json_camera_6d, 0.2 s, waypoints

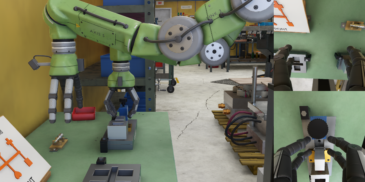R -51 77 1134, 2 98 18, 100 -1 -6, 39, tips 18 -28 146, 18 27 146, -18 28 147, -18 -28 146. L -181 51 845, 2 98 18, 3 -18 98, 126, tips 18 74 147, 18 -74 147, -18 -74 147, -18 74 147. Base. Camera 353, -2 -98 -18
{"right": {"position": [-0.051, 0.077, 1.134], "rotation": [0.056, -0.182, 0.982, 0.998, -0.006, -0.058], "gripper": 0.039, "thumb": [0.018, -0.028, 0.146], "index": [0.018, 0.027, 0.146], "middle": [-0.018, 0.028, 0.147], "ring": [-0.018, -0.028, 0.146]}, "left": {"position": [-0.181, 0.051, 0.845], "rotation": [-1.000, 0.013, 0.028, 0.025, -0.183, 0.983], "gripper": 0.126, "thumb": [0.018, 0.074, 0.147], "index": [0.018, -0.074, 0.147], "middle": [-0.018, -0.074, 0.147], "ring": [-0.018, 0.074, 0.147]}, "base": [0.000, 0.000, 0.000]}

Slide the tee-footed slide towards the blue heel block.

{"right": {"position": [-0.053, 0.088, 1.102], "rotation": [0.047, -0.177, 0.983, 0.999, -0.008, -0.050], "gripper": 0.039, "thumb": [0.018, -0.028, 0.146], "index": [0.018, 0.028, 0.146], "middle": [-0.018, 0.027, 0.146], "ring": [-0.018, -0.029, 0.146]}, "left": {"position": [-0.181, 0.051, 0.845], "rotation": [-1.000, 0.012, 0.028, 0.025, -0.183, 0.983], "gripper": 0.126, "thumb": [0.018, 0.074, 0.147], "index": [0.018, -0.074, 0.147], "middle": [-0.018, -0.074, 0.147], "ring": [-0.018, 0.074, 0.147]}, "base": [0.001, 0.000, 0.000]}
